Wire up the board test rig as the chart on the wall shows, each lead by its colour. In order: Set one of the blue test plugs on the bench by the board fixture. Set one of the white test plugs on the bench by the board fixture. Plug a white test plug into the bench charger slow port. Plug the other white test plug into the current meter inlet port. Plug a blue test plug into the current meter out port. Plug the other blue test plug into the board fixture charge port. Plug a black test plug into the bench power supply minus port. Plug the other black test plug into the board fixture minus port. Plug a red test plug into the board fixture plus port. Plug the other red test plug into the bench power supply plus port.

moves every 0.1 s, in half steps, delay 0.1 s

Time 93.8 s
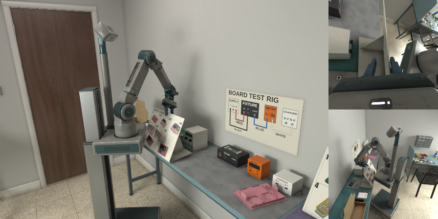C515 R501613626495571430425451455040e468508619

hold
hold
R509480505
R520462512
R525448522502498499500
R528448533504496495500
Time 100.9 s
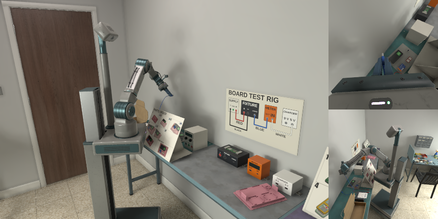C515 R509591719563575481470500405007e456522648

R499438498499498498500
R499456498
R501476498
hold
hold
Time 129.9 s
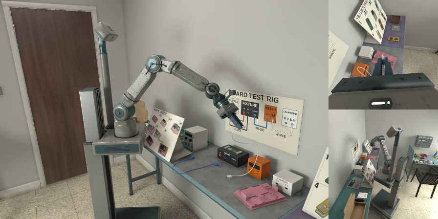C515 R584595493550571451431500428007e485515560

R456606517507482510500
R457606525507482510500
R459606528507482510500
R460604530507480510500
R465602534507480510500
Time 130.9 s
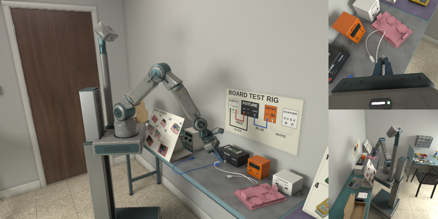C515 R568647511549585478460499408007e491527547

R525572588504472509500
R523566581504474509500
R520556568502478509500
R514542552502484507500
R511528536501488502500
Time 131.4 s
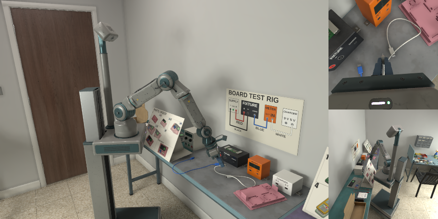C515 R575664532544589492483499402007e501539547

R504514516
R501506504
R500500500
hold
hold
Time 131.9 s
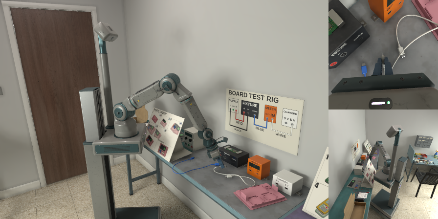C515 R576668536544590495488500401007e503542547

hold
R486496490
R469490477
R453486462
R442486455
R439500450501500502500
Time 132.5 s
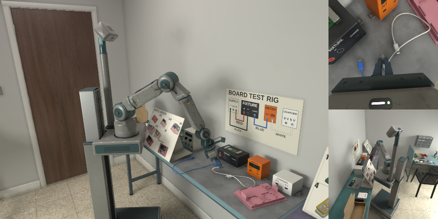C515 R570667532544590494488500401007e500539545

R443514451501500504500
R461526462501500504500
R481530478
R496532493499500504500
R504530499
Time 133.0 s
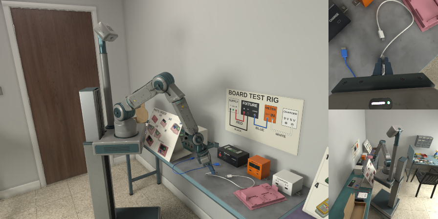C515 R559670522542591495488500401007e494540535

R506518502499500502500
hold
hold
hold
R498496499500512500500
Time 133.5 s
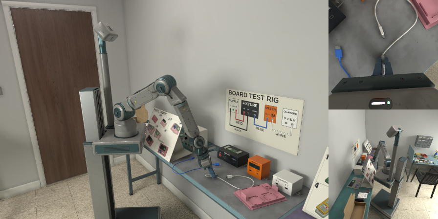C515 R559674522540591495488500401007e496543536

R499490498500526500500
R501480498499542498500
R499476496499552498500
R500470494499562498500
R498470493498566499500
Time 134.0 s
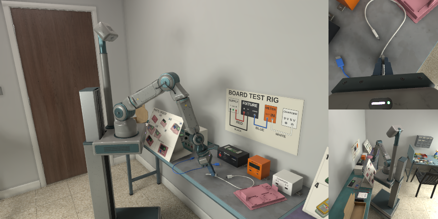C515 R559671521539591484462500407007e503539550

R496472493498568499500
R493474494498570499500
R491476495498570499500
R490480497499570502500
R490482497499568502500
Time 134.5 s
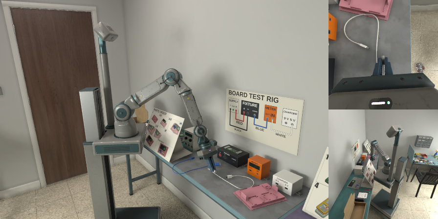C515 R558663519524590464416500445007e509537574

R488484499499568502500
R488484499499568502500
R489482501500570500500
R489484501500570500500
R489486503501568502500
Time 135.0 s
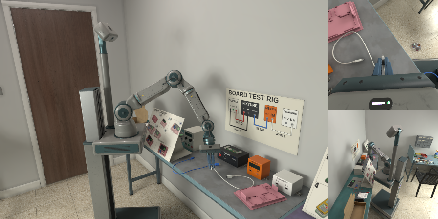C515 R556659519501590456400500498007e512542585

R490488506501568502500
R492490508502568501500
R491492510500568500500
R491492510499568502500
R493492510501568502500
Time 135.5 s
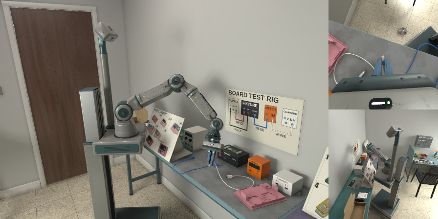C515 R553655521474590465421500561007e516549586

R493492510502568501500
R493494510502568501500e511530476
R495498511500568500500
R499504512500568500500
R499506512502568501500
